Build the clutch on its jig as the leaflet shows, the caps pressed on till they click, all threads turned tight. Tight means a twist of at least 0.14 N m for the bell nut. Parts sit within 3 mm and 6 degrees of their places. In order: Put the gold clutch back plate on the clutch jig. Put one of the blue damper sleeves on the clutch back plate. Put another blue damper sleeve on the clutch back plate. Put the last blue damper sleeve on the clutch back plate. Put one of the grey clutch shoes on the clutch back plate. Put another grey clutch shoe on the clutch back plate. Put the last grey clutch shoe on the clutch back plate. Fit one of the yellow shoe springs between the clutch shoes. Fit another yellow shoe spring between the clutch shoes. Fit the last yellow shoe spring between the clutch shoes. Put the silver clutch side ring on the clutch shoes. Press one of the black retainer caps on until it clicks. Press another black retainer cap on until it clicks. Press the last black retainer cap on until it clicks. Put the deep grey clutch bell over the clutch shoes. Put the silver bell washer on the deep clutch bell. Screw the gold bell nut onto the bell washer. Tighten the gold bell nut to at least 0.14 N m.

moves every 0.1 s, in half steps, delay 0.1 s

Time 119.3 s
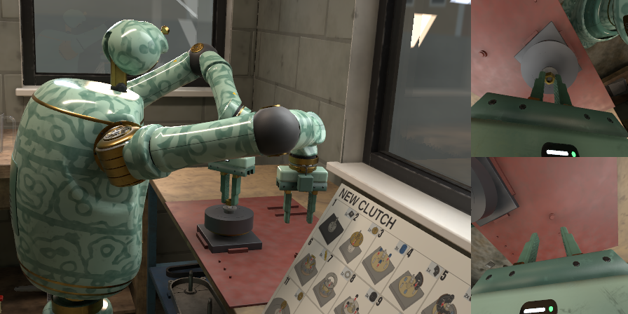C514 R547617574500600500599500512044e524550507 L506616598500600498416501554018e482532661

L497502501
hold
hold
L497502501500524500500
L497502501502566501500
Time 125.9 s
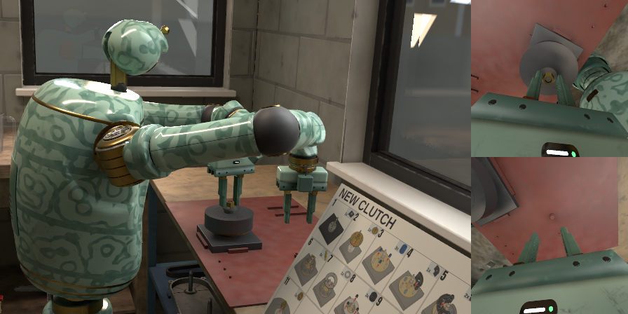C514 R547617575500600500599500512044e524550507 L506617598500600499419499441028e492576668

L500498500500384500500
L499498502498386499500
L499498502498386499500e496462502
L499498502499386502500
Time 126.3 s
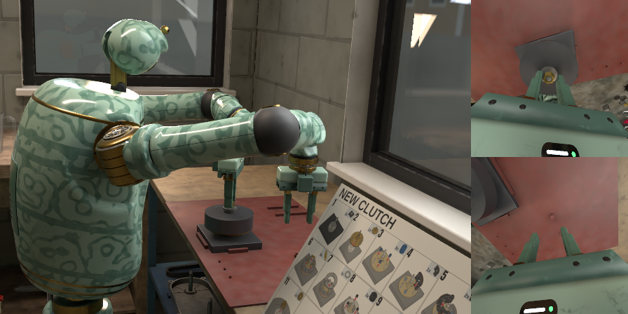C514 R547618574500600500599500512044e524550507 L506617598500600499494499400028e491565669

L498500499499386502500
L498498499500386500500
L497498501500386500500
L499498502500384500500
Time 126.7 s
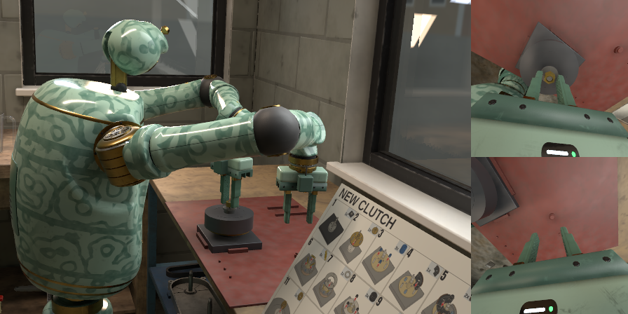C514 R547617574500600500599500512044e524550507 L506617598500600499572499431028e490555669

L500498500500384500500
L500498500498386499500
L497498501498386499500
L497498501499386502500
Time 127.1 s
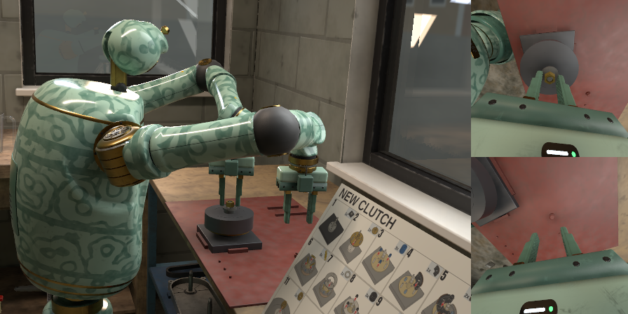C514 R547618574500600500599500512044e524550507 L506617598500600499599500512028e487543666

L499498502499386502500
L500498500500386500500
L498500499500386500480
L500498500500414500500
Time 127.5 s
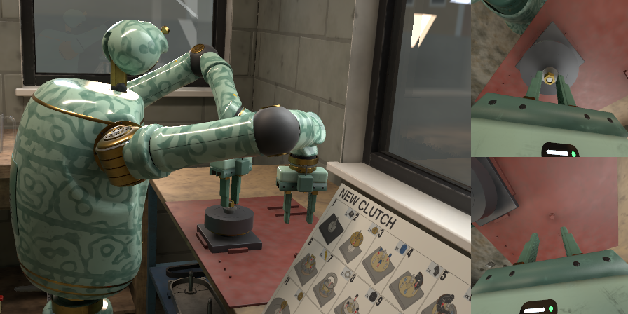C514 R547618574500600500599500512044e524550507 L506617598500600499555501583028e483533661

L499498502500462500500
hold
hold
hold
L499498502500510500500
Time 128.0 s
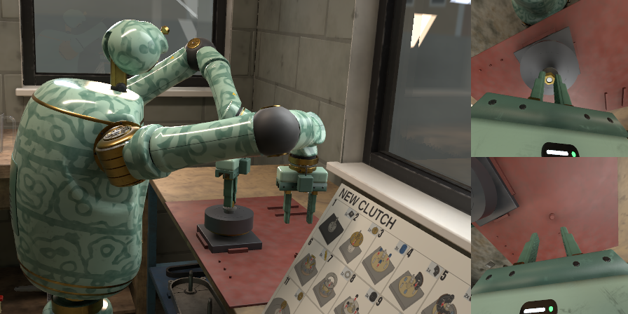C514 R547618574500600500599500512044e524550507 L506617598500600499530501595018e481528657

L499498502500546500500
L498500499500584500500
L498500499500600500500
L498502499500602500500
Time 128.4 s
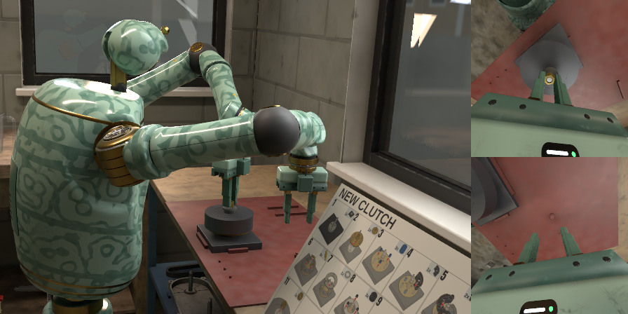C514 R547617574500600500599500512044e524550507 L506617598500600499560501580018e483533661

L498500499500602500500
L498500499500600500500
L498500499500600500500
L497500498500602500500
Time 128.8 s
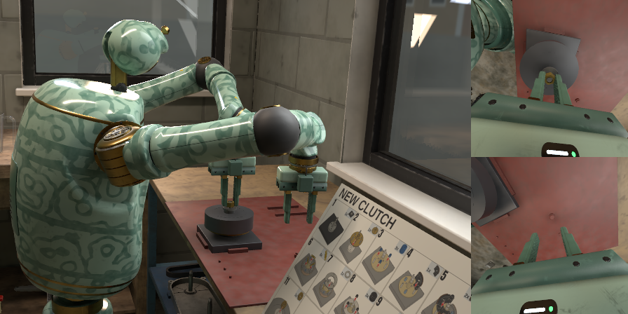C514 R547618574500600500599500512044e524550507 L506617598500600499599500516018e487543666

L497502498500600500500
L497500498500600500500
L497500498500602500500
L497500498500602500500
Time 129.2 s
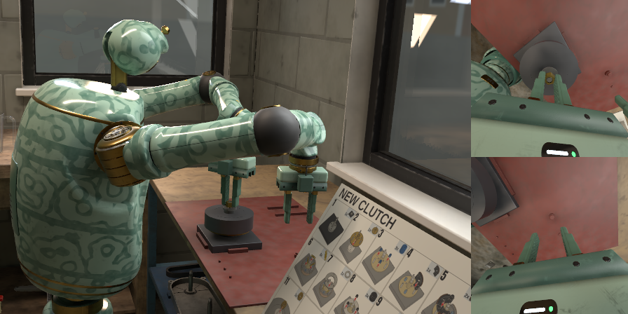C514 R547618574500600500599500512044e524550507 L506617598500600499582500443018e489553669

L497500498500600500500
L495500497500600500500
L495500497500602500500
L495500497500602500500
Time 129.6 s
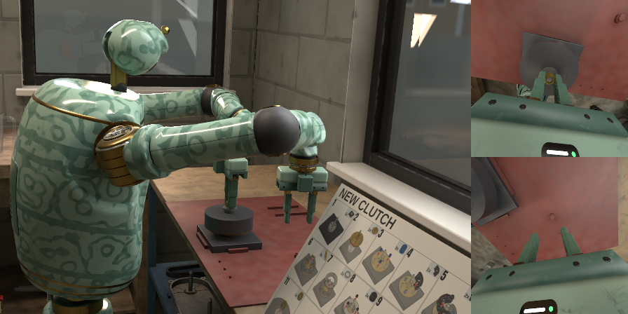C514 R547618574500600500599500512044e524550507 L506617598500600499520499402018e491563669

L495500497500600500500
L495500497500602500500
L495500497500602500500
L497500498500600500500
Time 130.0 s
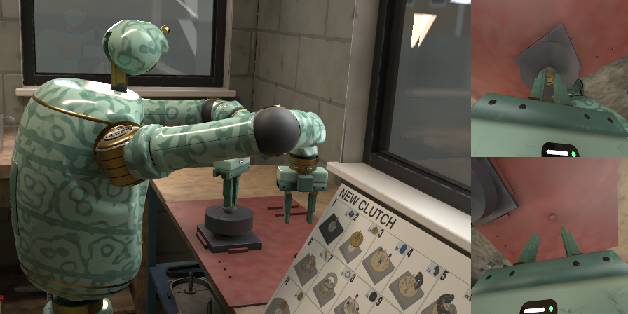C514 R547618574500600500599500512044e524550507 L506617598500600499446499416018e492572669

L497500498500600500500
L497500498500592500500
L497500498500556500500
hold
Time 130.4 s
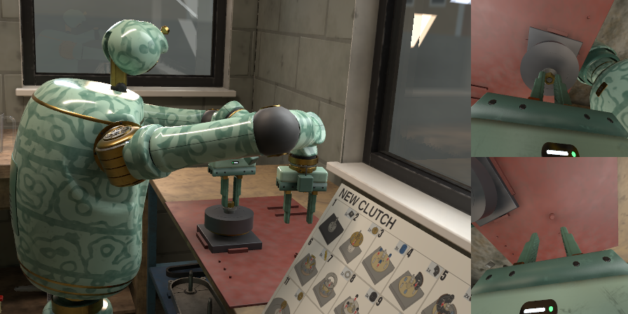C514 R547617574500600500599500512044e524550507 L506617598500600499404499474018e492580667

hold
hold
L497500498500524500500
L497500498500564500500
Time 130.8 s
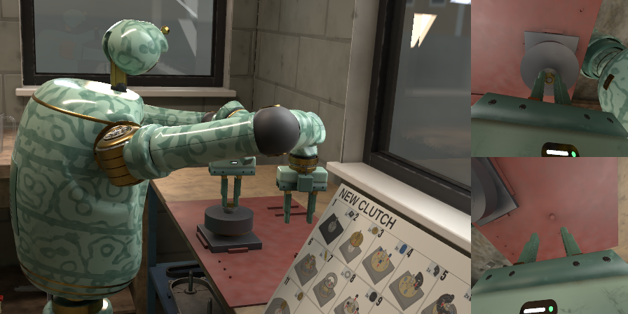C514 R547617575500600500599500512044e524550507 L506617598500600499402499482018e491581667

L497500498501588498500
L497500498501594498500
L497500498500570500500
L497500498500532500500
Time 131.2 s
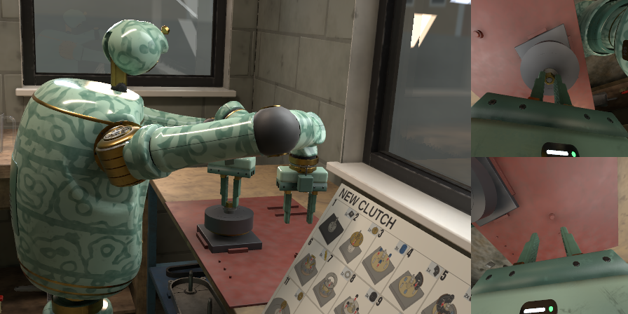C514 R547618574500600500599500512044e524550507 L506617598500600499408500538018e491586665

hold
hold
L498500496500500500510
hold
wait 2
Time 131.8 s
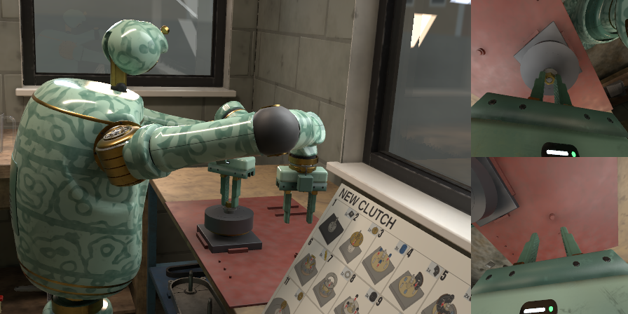C514 R547617575500600500599500512044e524550507 L506617598500600499414500551018e491588664

hold
L498500499
L499498502498490499500
L499498502498448499500e500486507
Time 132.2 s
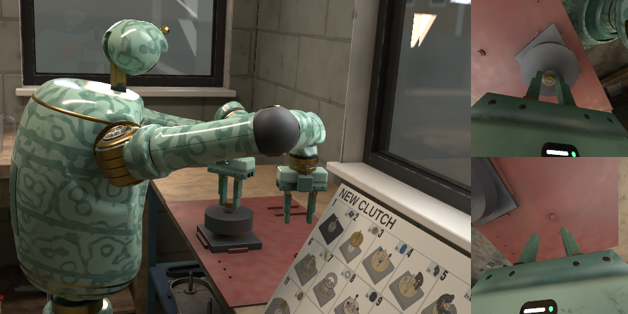C514 R547617574500600500599500512044e524550507 L506617598500600499414500551028e491588664

L500496500500404500500
L500498500499386502500e503456514
L499498502500386500500
L499498502500386500500
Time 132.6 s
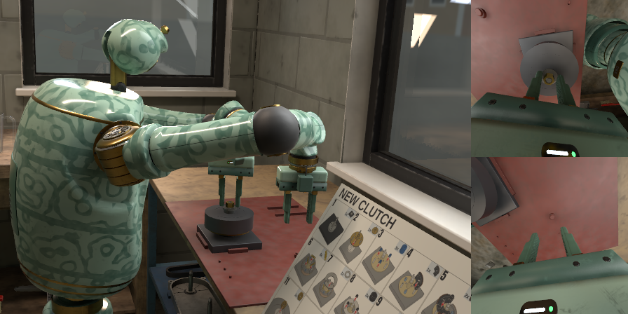C514 R547617574500600500599500512044e524550507 L506617598500600499400500494028e491582666

L498498499498386499500e500456512
L498498499498386499500
L499500502499384502500
L499498502499384502500
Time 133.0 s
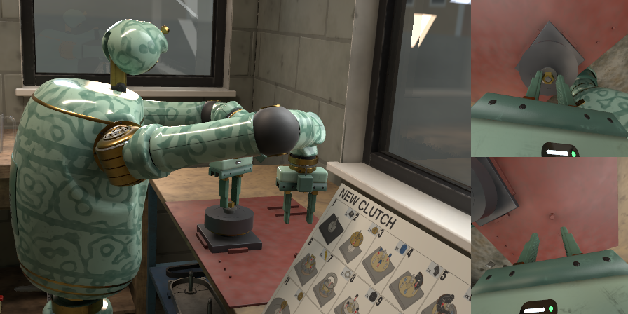C514 R547618574500600500599500512044e524550507 L506617598500600499440499420028e492571669

L499498502500386500500
L499498502500386500500
L498498499498386499500e493456500
L498498499498386499500
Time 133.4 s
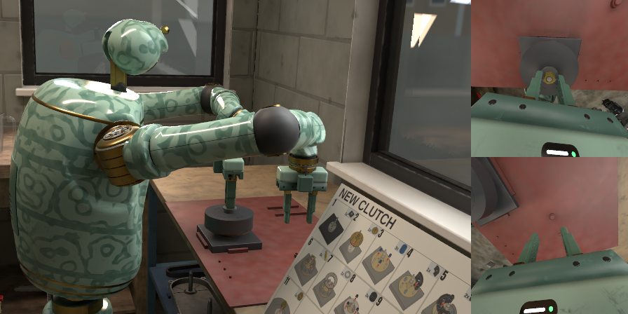C514 R547617574500600500599500512044e524550507 L506617598500600499523499403028e490559669

L499498502499386502500
L499498502499386502500
L498498499500386500500
L498498499500386500500
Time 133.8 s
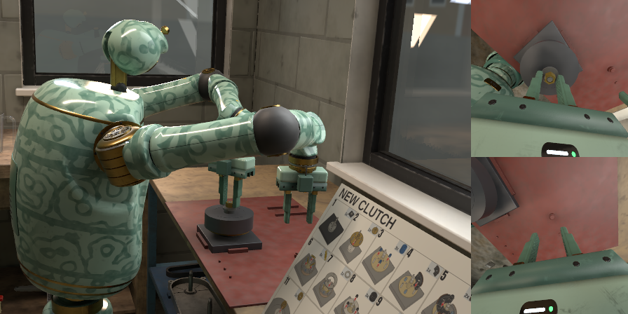C514 R547617574500600500599500512044e524550507 L506617598500600499589500455028e488549668

L499498502500384500500
L499500502500384500500
L500498500499386502500
L500498500499386502500
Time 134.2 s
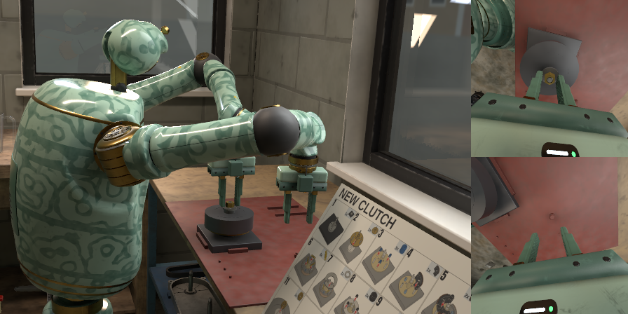C514 R547617574500600500599500512044e524550507 L506617598500600499592500540028e485538663

L497498501500386500500e474446466
L497498501500386500500
L498498499500396500480e482470475
L500498500500438500500
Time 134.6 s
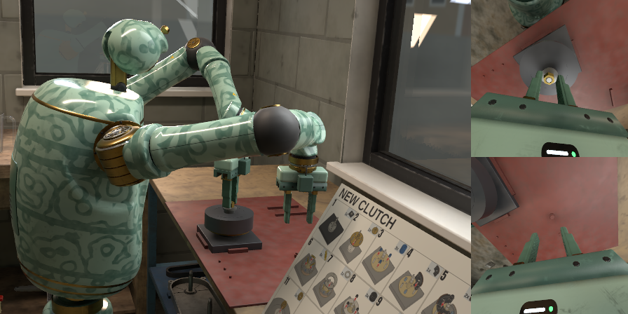C514 R547617574500600500599500512044e524550507 L506617598500600499529501596028e480527656

hold
hold
hold
hold
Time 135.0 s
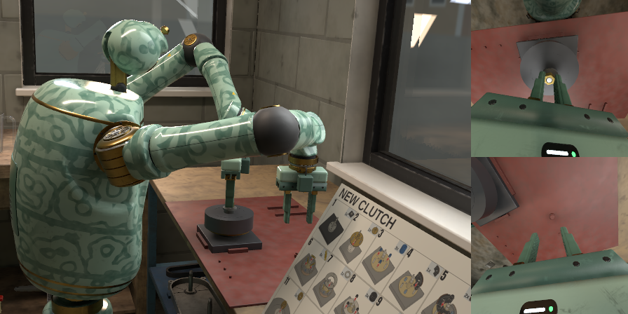C514 R547617574500600500599500512044e524550507 L506617598499600499501501600018e479525654

L501500503500510500500
L499500502500550500500
L500502500500590500500
L500502500500606500500
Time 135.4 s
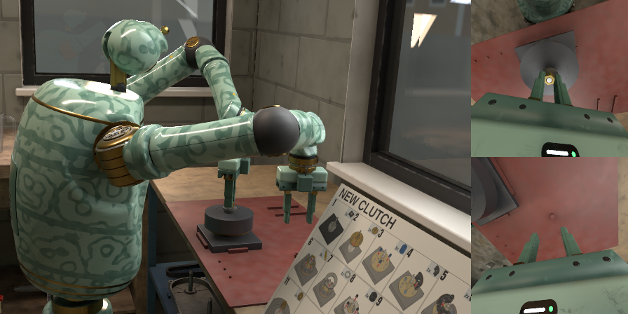C514 R547617574500600500599500512044e524550507 L506617598499600499526501597018e480527656

L500500500500608500500
L500500500500608500500
L498500499500608500500
L499500497500608500500
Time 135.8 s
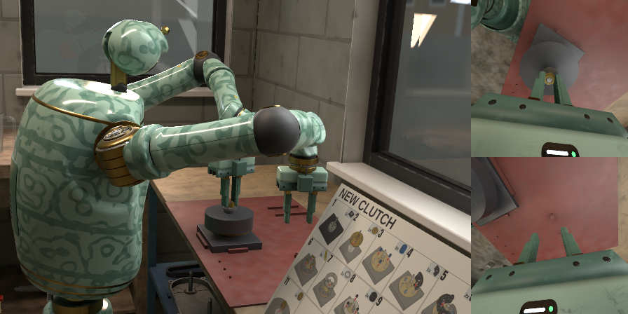C514 R547617574500600500599500512044e524550507 L506617598500600499588501548018e485538663

L499500497500606500500
L498500496500606500500
L498498496500608500500
L498500496499608502500
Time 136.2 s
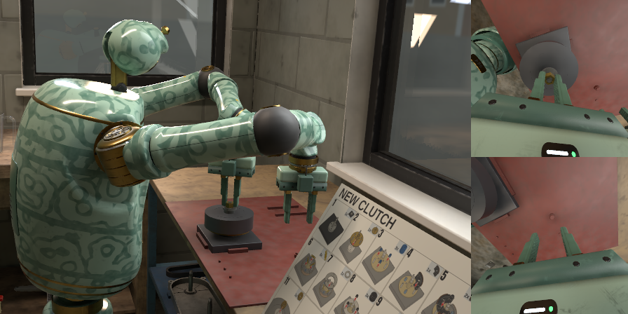C514 R547617575500600500599500512044e524550507 L506617598500600500596500470018e488548667

L496500495499608502500
L495500497497606501500
L495498497499606502500
L495500497500608500500
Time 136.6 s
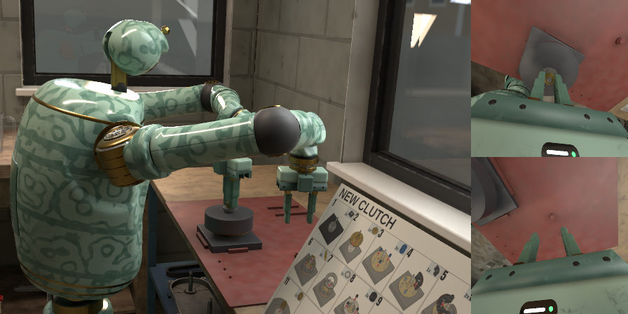C514 R548618574500600500599500512044e524550507 L506617598500600499545499411018e490559669

L495500497500608500500
L495500497500608500500
L495500497500608500500
L495498497500608500500
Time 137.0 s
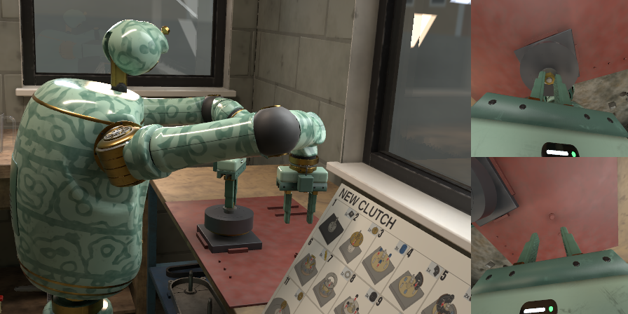C514 R547618574500600500599500512044e524550507 L506617598500600499466499406018e492569669

L494500499500608500500
L494500499500608500500
L496500500502596501500
L496498500500558500500
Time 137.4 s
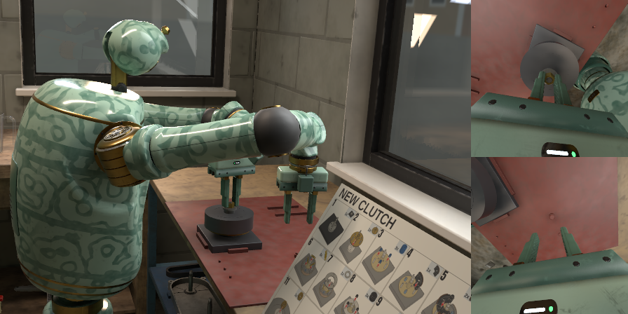C514 R547618574500600500599500512044e524550507 L506617598500600499409500459018e492578668

L496498500500520500500
hold
hold
L496498500500510500500
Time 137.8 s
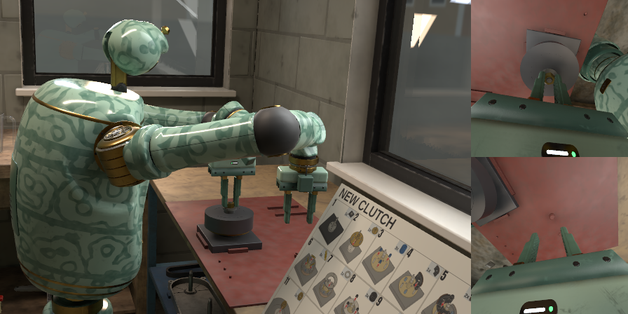C514 R547618574500600500599500512044e524550507 L506617598500600499403500474018e492581667

L496500500500548500500
L496500500500586500500
L497500498500602500500
L498500499501596498500
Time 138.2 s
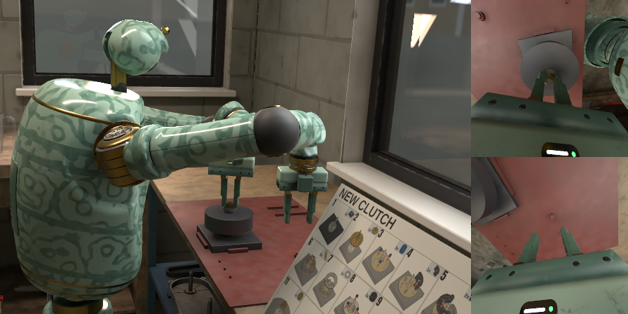C514 R547618574500600500599500512044e524550507 L506617598500600498402500518018e491584666

L498500499501558498500
hold
hold
L498500499500500500510
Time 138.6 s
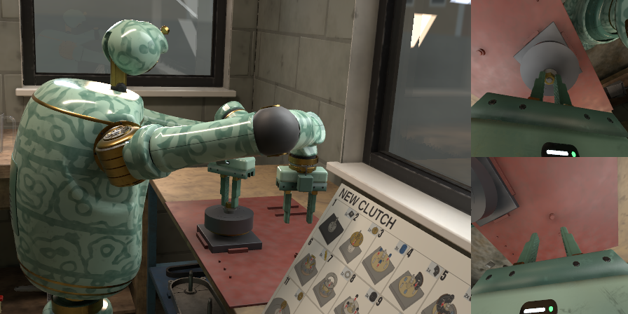C514 R547617575500600500599500512044e524550507 L506617598500600499414500551018e491588664

hold
hold
L498500499500472500500e500496500
L498498499500430500500
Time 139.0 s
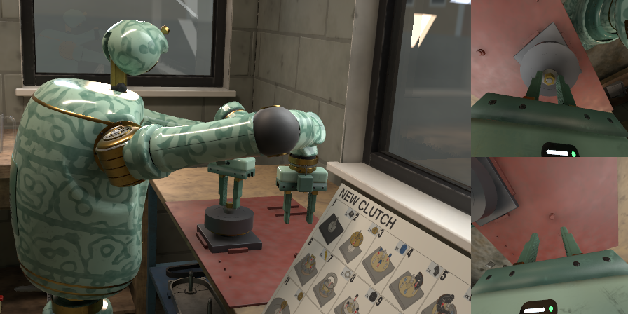C514 R547617574500600500599500512044e524550507 L506618598499600499413500549028e491589664

L499498502500404500500
L499498502500398500500e503462514
L500498500500396500500
L500500500498396499500
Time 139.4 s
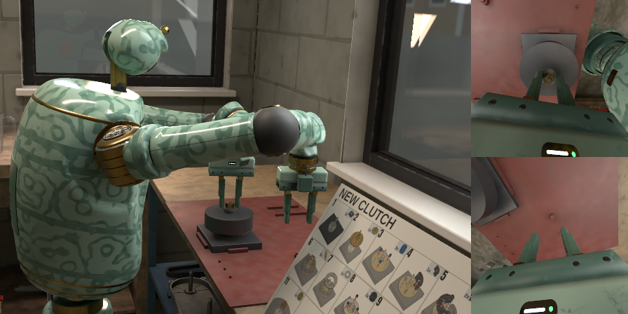C514 R547618574500600500599500512044e524550507 L506618598499600499402499480028e491582666

L499498502498398499500
L497498501500398500500
L500498500500396500500e500460504
L500498500497396501500
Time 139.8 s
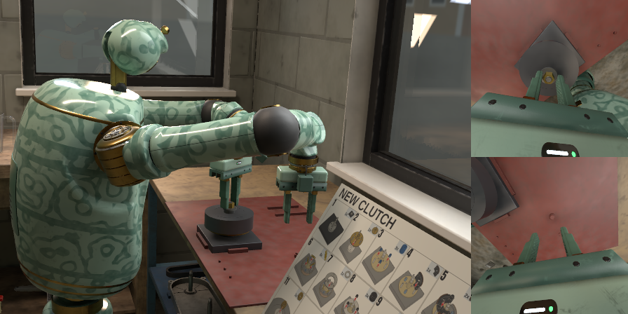C514 R547617575500600500599500512044e524550507 L506618598500600499445499417028e492572669

L499498502497396501500
L497498501500398500500
L498498499500398500500
L500498500500398500500
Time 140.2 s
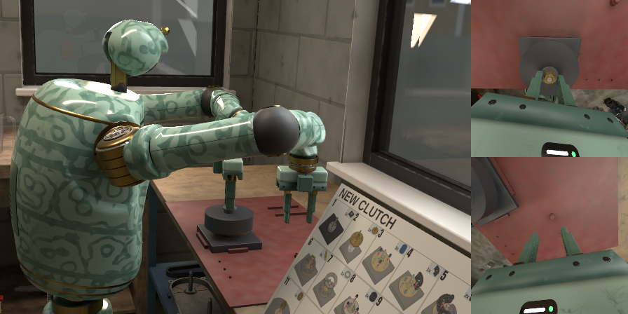C514 R547617575500600500599500512044e524550507 L506618598500600499520499402028e491563669

L499500502499396502500
L498500499499396502480
L498498499500424500500
L499498502500468500500
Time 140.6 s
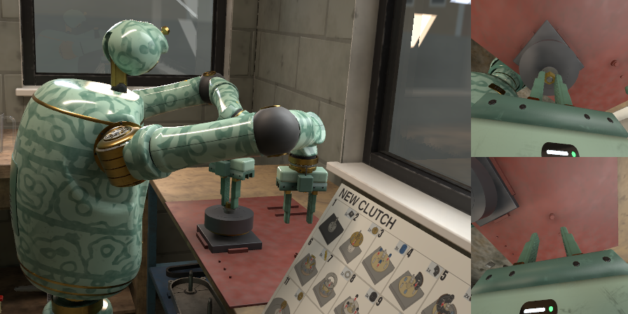C514 R547617575500600500599500512044e524550507 L506618598500600499582500443018e489552668

L499498502500494500500
hold
hold
L499498502500510500500
L497498501500546500500
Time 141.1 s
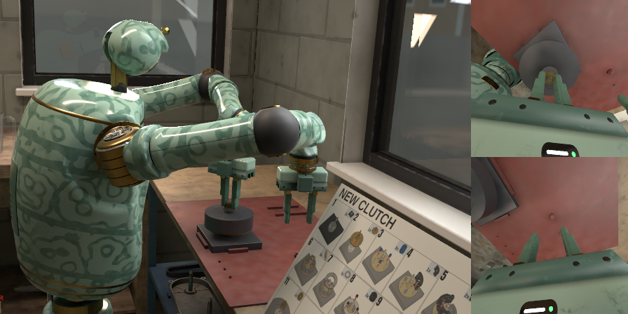C514 R547617574500600500599500512044e524550507 L506618598500600499586500449018e489550668

L497498501501584498500
L498500499501600498500
L498500499500602500500
L498500499500600500500
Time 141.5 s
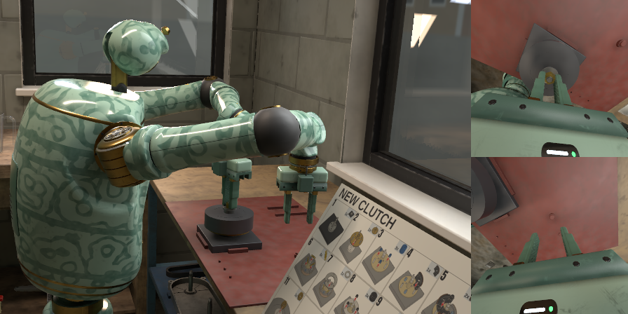C514 R547618574500600500599500512044e524550507 L506618598500600499549499413018e490557669

L498500499500600500500
L499500497500602500500
L499500497500602500500
L499500497500600500500
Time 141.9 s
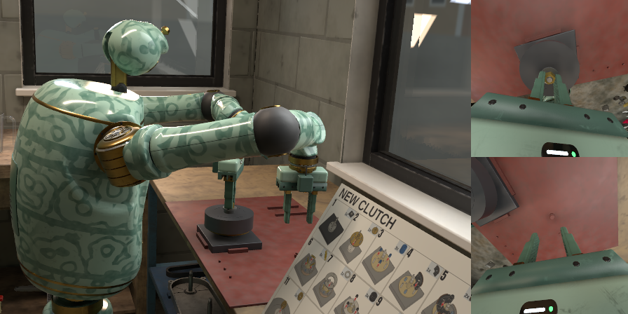C514 R547617575500600500599500512044e524550507 L506618598500600499475499403018e491567669

L499500497500594500500
L498500496500574500500
L498500496500554500500
L498500496500546500500
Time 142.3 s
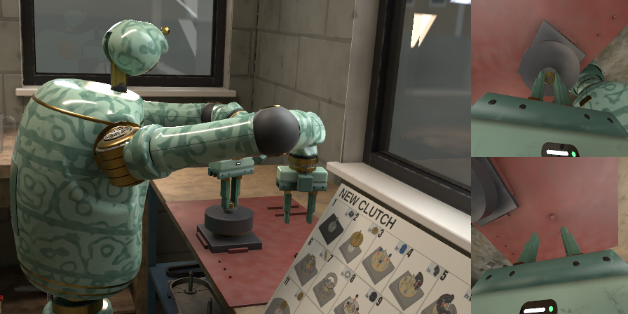C514 R547617575500600500599500512044e524550507 L506618598500600499420499441018e492575669

L498500496500544500500
L498502496500544500500
L498498499500496500500
hold
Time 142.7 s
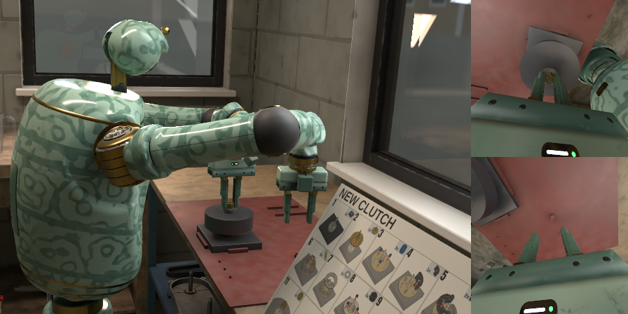C514 R547617575500600500599500512044e524550507 L506618598500600499404499470018e492578668

hold
hold
hold
L498498499500506500500
L498498499500512500500
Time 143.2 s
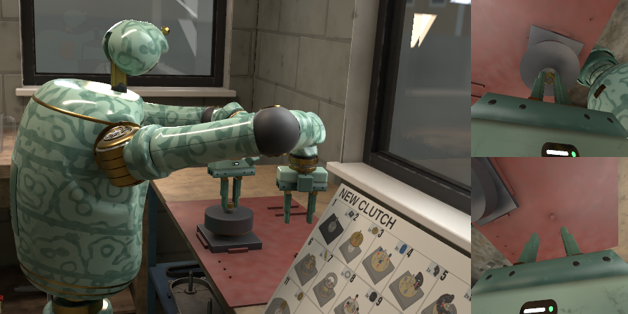C514 R547618574500600500599500512044e524550507 L506618598500600499408499462018e492577668

L498498499500514500500
L498498499500514500500
hold
hold
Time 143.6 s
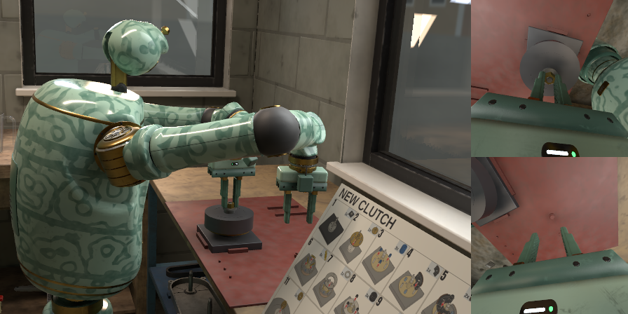C514 R547617574500600500599500512044e524550507 L506618598500600499405499470018e492578668

hold
L498498499500502500512
hold
hold
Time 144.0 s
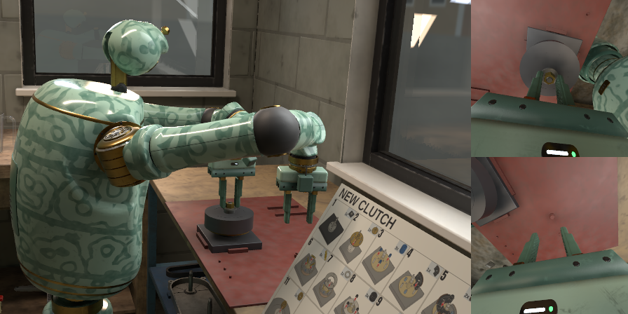C514 R547617574500600500599500512044e524550507 L506618598500600499404499471030e492578668

hold
L500488500
L500468500
L498450520
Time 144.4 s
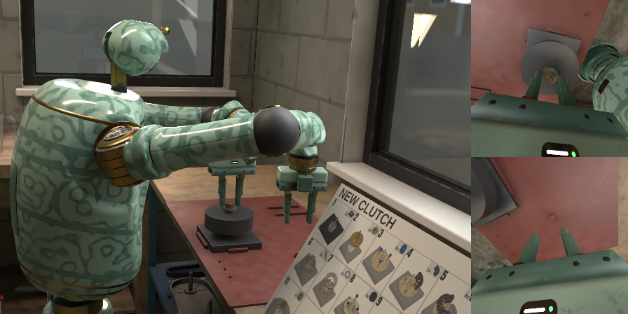C514 R547618574500600500599500512044e524550507 L506616598499600499404499471030e492577668

L497442552
L497448575
L498462581
L498478562
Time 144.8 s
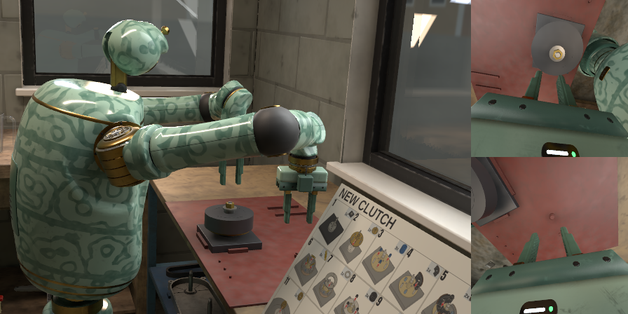C514 R547617575500600500599500512044e524550507 L506605610500600499404500471030e489568677

L497490528
L499496506
hold
hold
